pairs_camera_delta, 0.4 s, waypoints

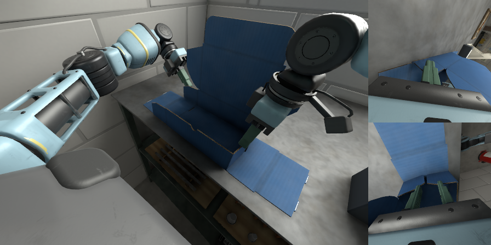R 158 35 345, -15 67 73, -70 44 -56, 41. L 16 -149 563, 51 86 5, 50 -25 -83, 0. Base. Head 37 44. Camera 342, 0 -72 -70

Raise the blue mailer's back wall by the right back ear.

R: position x=-1 y=+9 z=+9 rotation rx=-1.0 ry=-0.5 rz=+0.0 grip=+1 | L: position x=-1 y=+3 z=+0 rotation rx=+0.7 ry=+0.2 rz=-0.1 | base forward=+0 left=+0 turn_left=+0.0
